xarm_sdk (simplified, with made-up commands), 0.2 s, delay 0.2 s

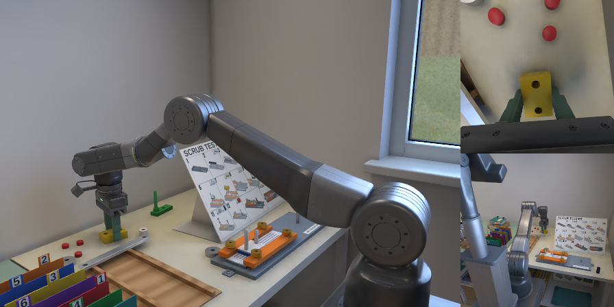R 804 43 17, 0 0 -100, 97 -26 0, 42. Base. Camera -115 690 508, 59 -77 -24, -80 -61 -1
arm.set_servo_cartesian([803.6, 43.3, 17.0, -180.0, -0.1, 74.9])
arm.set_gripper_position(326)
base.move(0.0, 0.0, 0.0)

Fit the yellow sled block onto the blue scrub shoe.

arm.set_servo_cartesian([796.1, 40.6, 34.0, -180.0, 0.0, 75.4])
arm.set_gripper_position(252)
base.move(0.1, 0.1, 0.0)
